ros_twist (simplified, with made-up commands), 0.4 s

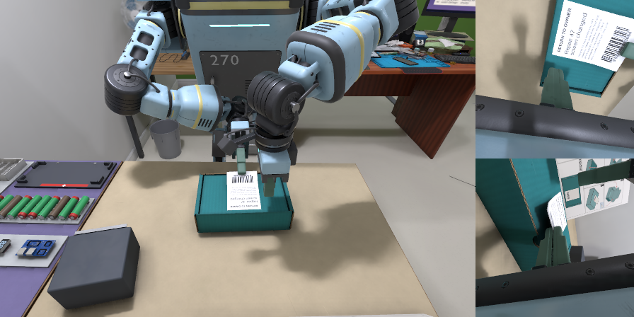R 475 12 881, 95 7 -31, 31 2 95, 0. L 577 72 917, 0 1 -100, -100 -7 0, 0. Base. Camera 949 25 1293, -79 -4 -62, -4 100 -1

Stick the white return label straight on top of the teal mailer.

right_twist: {linear: {x: 0.000, y: 0.000, z: 0.000}, angular: {x: 0.00, y: 0.00, z: 0.00}}
right_gripper: {position: 0.000}
left_twist: {linear: {x: 0.013, y: -0.159, z: -0.073}, angular: {x: 0.00, y: 0.00, z: 0.00}}
left_gripper: {position: 0.000}
cmd_vel: {linear: {x: 0.000, y: 0.000}, angular: {z: 0.000}}
